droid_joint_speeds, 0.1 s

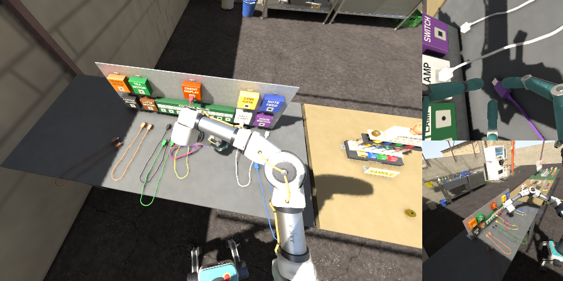R joints 142 9 -119 68 -95 107 122, 758 -168 55, 20 -71 -67, -16 65 -74, 30, tips 0 -21 199, 19 11 199, -19 11 199. Torso joints 86. Base. Camera 400 -15 752, 45 -8 -89, -18 -98 0

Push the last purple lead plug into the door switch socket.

[0.04, 0.01, -0.03, 0.04, 0.03, -0.02, 0.02, 0.83, 0.000, 0.000, 0.000, 0.000, 0.000, 0.000, 0.000, 0.000, 0.000, -0.004, 0.000, 0.000, 0.00]
